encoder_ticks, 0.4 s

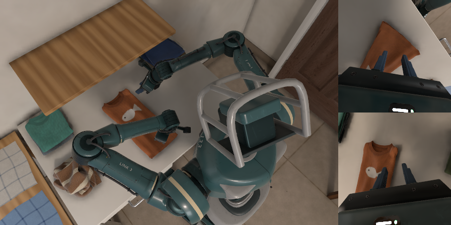R joints 92 26 -103 96 68 -49 54, 552 -6 873, 45 36 -82, 47 -87 -13, 40. L joints 109 24 -111 135 -96 75 -43, 304 76 873, 18 5 -98, -45 89 -4, 40. Torso joints 322. Base. Camera 3 312 1891, 32 -29 -90, -67 -74 1
3097,2347,881,3140,2822,1486,2660,40,3284,2326,788,3581,955,2905,1553,40,322,0,0,2048

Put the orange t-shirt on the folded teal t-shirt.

3120,2348,879,3143,2922,1456,2475,43,3282,2497,780,3615,949,2864,1567,43,322,0,0,2048
